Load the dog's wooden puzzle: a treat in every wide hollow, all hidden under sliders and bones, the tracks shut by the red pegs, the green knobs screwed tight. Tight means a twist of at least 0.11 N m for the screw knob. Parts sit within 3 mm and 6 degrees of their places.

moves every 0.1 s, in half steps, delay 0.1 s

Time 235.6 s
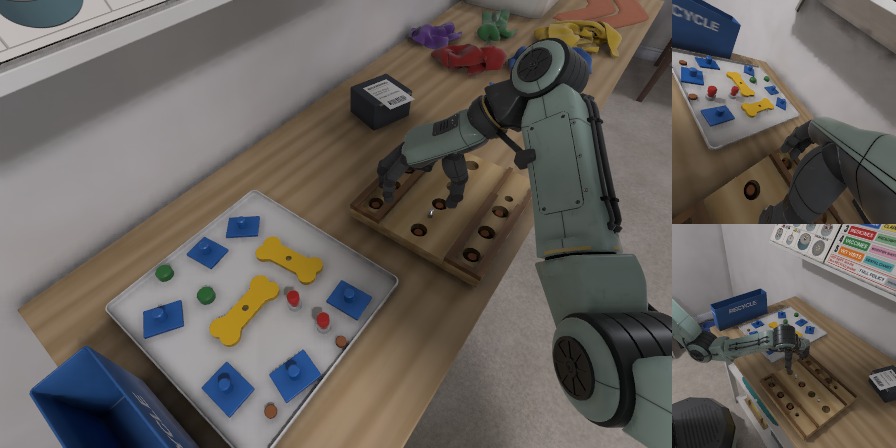C552 R533617358500600501403500524087t519503649i531609650m508610650r487548579e566591276

R420500427498490501500t500511500i500489500m500489500
R421500425498490501500t500511500i500489500m500489500
R422500426499492502500t500510500i500489500m500488500
R422500428500492500500t500509500i500489500m500488500
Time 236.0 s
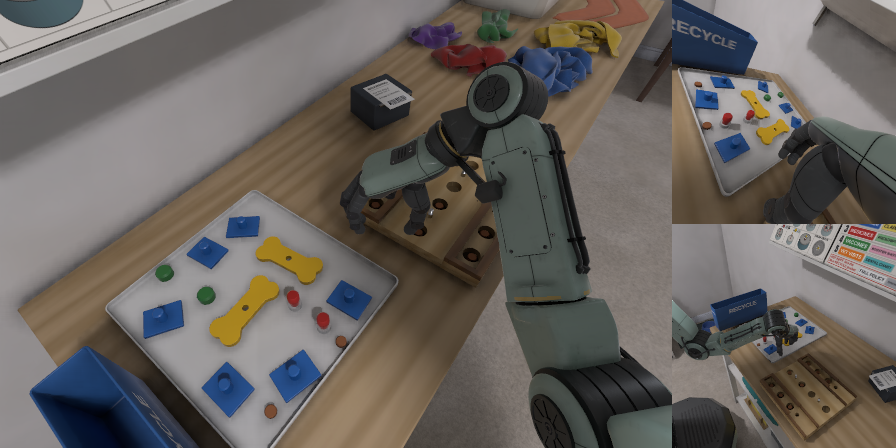C552 R516617342500600500401500517061t519516649i530595650m508597650r487548579e559596266

R420500427498490499500t500509500i500489500m500488500
R420502427498490501500t500509500i500489500m500489500
R422502428499490502500t500509500i500495500m500495500
R422500428499490502500t500503500i500496500m500496500
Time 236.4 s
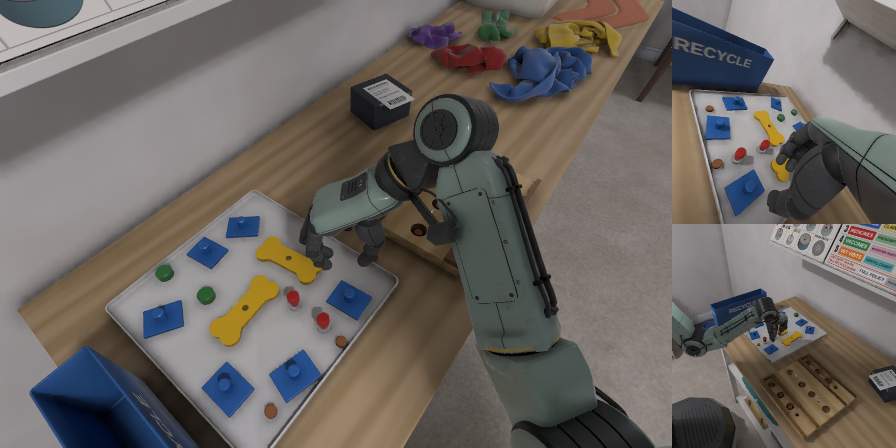C552 R498617326501600500401501510035t519527649i531582650m508582650r487548579e553600256

R422498426499490502500t500503500m500498500
R422500426498490501500
R422502428498492501500t501503499i500498499m500498499r500501498
R422502428499492502500t500502500i500499500m500499500r500500501
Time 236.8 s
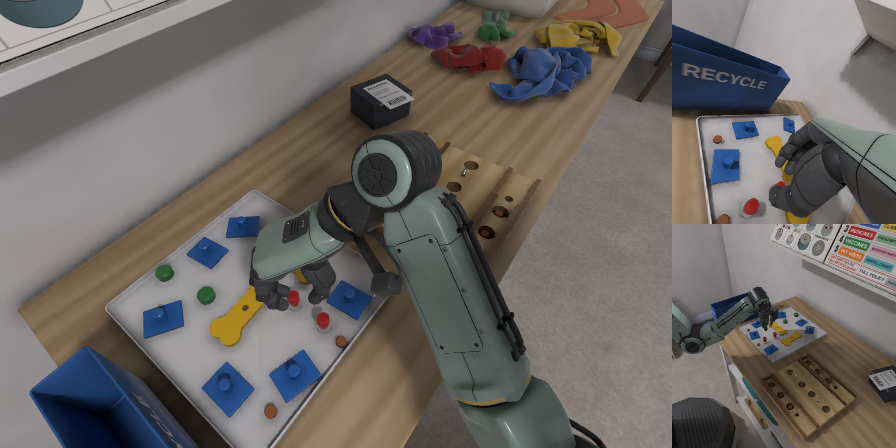C552 R481617310500600500400500502027t519532649i531578650m508578650r487548579e548602249

R422506428499490502500t500503500i500499500m500498500r500501500
R425510431500492500500t500502500m500499500r500500498
R435518441500494500500t500501500i500501500m500501500r500500501
R450522454t500499500
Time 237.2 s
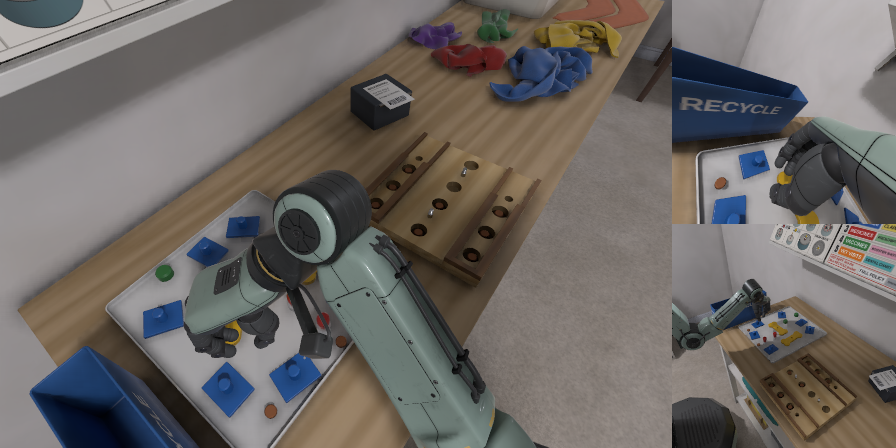C552 R464619294501600500400501496022t519535649i530577650m508576650r486549579e543603244

R470522471
R485518486t500499500
R495510495
hold
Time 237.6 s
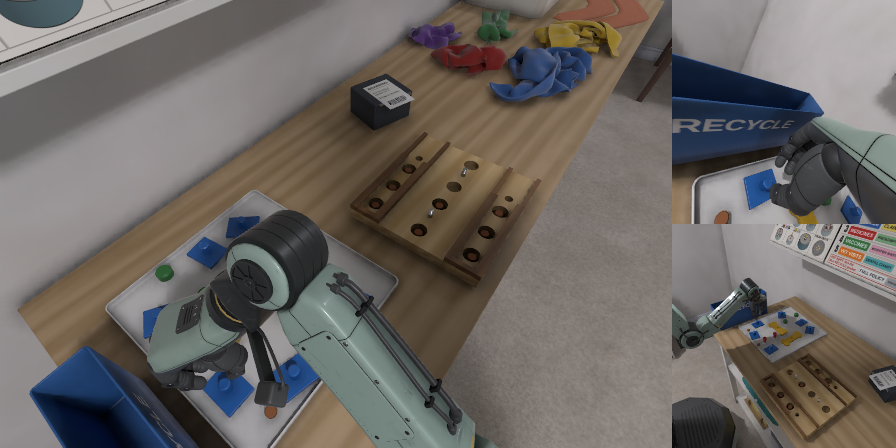C552 R456623287501600500400501495024t519534649i531578650m508578650r487549580e542603241

R500500500
hold
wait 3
R502514501499498502500
R502530501
